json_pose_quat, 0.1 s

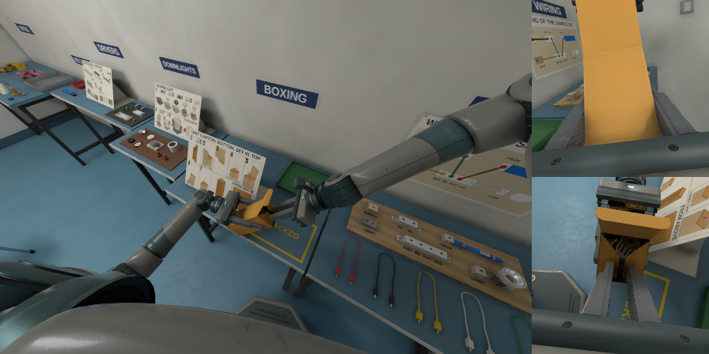R 434 52 207, 4 63 -78, 100 -7 0, 20. L 437 93 162, -8 -100 2, -100 8 0, 71. Base. Camera 131 17 754, 64 14 -76, 21 -98 0
{"right": {"position": [0.434, 0.052, 0.207], "rotation": [0.229, -0.690, -0.642, -0.245], "gripper": 0.020}, "left": {"position": [0.437, 0.093, 0.162], "rotation": [0.522, 0.476, -0.515, 0.485], "gripper": 0.071}, "base": [0.000, 0.000, 0.000]}

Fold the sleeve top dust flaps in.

{"right": {"position": [0.434, 0.058, 0.200], "rotation": [0.229, -0.689, -0.642, -0.245]}, "left": {"position": [0.438, 0.093, 0.162], "rotation": [0.524, 0.475, -0.513, 0.487], "gripper": 0.062}}
